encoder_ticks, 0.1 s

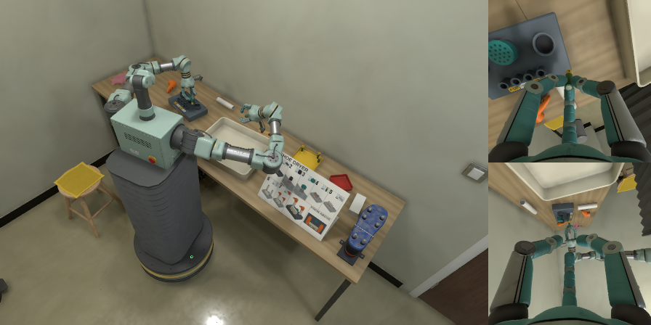R joints 55 78 -41 109 -76 79 57, 443 -289 332, 23 77 -59, -66 57 49, 26, tips 0 -21 147, 18 10 147, -18 10 146. L joints 87 28 -89 67 -113 102 -92, 599 162 180, -7 -18 -98, -15 -97 19, 8, tips 0 11 146, 11 -6 146, -10 -7 146. Torso joints 412. Base. Camera -761 -811 1429, 61 25 -75, 43 -90 5
2673,2933,1578,3288,1183,2951,2691,26,0,-21,147,18,10,147,-18,10,146,3042,2365,1034,2816,759,3214,1005,8,0,11,146,11,-6,146,-10,-7,146,412,0,0,2048

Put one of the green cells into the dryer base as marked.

2671,2934,1578,3289,1184,2949,2690,26,0,-21,147,19,11,147,-18,10,146,3034,2358,991,2782,675,3201,996,12,0,-8,136,-15,7,126,16,7,126,412,0,0,2048
